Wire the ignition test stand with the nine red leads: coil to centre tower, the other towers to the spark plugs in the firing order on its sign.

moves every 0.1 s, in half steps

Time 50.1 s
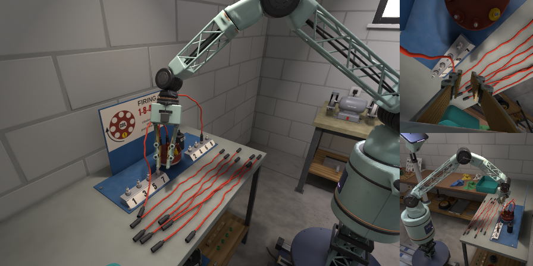C527 R463628429495591458600503496027e561481451

R442542442475522471500
R446540444479518475500
R448538445484514482500
R455536448486508490500
R463532453
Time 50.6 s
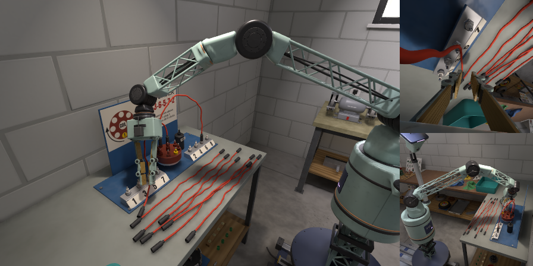C527 R449638414509583446596479484027e545511448

R474524467
R488512484
hold
hold
hold
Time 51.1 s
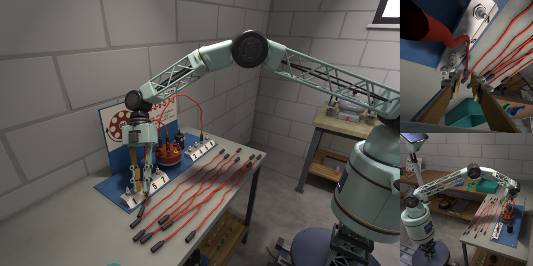C527 R446641410508582444596479484027e543516447

hold
hold
hold
R499498498
hold
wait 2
